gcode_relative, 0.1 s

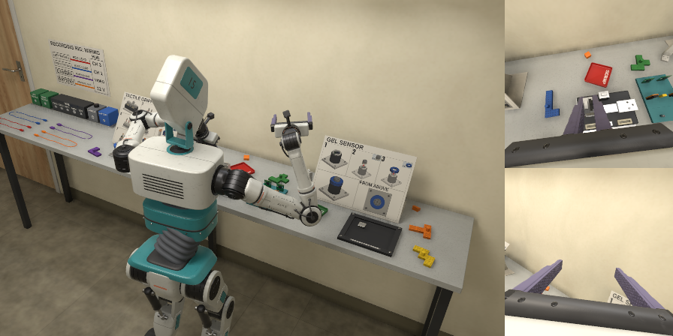R 435 -325 435, 96 27 -7, 28 -95 13, 128. L 454 47 175, 55 -7 -83, -13 -99 0, 18. Base. Camera -1180 -765 1178, 80 30 -51, 36 -93 2

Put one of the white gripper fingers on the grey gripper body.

T2 G91 G1 X-0.6 Y0.5 Z-4.8 A0.0 B0.0 C0.0 S0.2
